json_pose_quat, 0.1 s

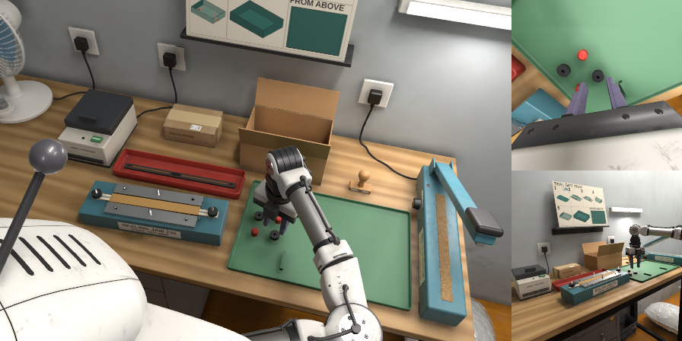R 687 -146 58, 0 1 -100, -31 -95 -1, 35. Base. Camera 58 -219 945, 66 14 -74, 26 -97 5
{"arm": {"position": [0.687, -0.146, 0.058], "rotation": [0.003, -0.988, 0.155, 0.002], "gripper": 0.035}, "base": [0.000, 0.000, 0.000]}

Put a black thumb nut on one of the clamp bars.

{"arm": {"position": [0.687, -0.148, 0.043], "rotation": [0.002, -0.988, 0.152, 0.005]}}
